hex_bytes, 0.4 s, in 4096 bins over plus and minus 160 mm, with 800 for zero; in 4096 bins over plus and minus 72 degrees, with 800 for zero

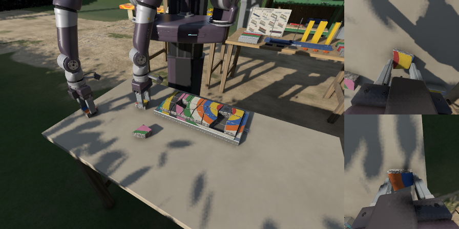R -405 489 634, 0 100 0, -83 0 56, 60. L -140 485 678, 0 100 0, 46 0 89, 48. Base. Camera 1322, -1 64 76, 100 1 0

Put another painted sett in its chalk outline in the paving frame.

7E27AD6A07FB80081C7FC7B581A69E7FC7FD7B9A10800800800
